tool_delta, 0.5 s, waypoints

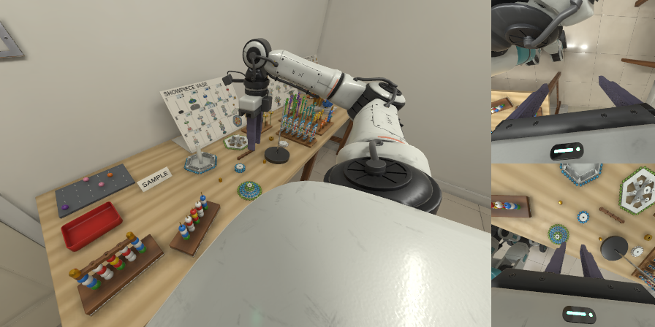R 30 312 490, 0 100 0, 44 0 90, 36. L -251 198 -269, 0 100 0, -50 0 -87, 128. Base. Head -60 39. Camera 488, 0 63 77, 100 0 0

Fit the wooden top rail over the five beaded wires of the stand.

R542566544500501436500 B500500500
